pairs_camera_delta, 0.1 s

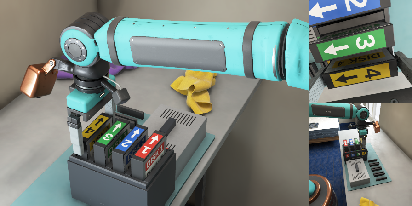R -126 63 1084, -1 82 58, -47 51 -72, 110. Camera 839, 0 -82 -58

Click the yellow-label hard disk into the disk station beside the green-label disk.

position x=+1 y=-1 z=-1 rotation rx=-0.1 ry=+0.0 rz=-0.1
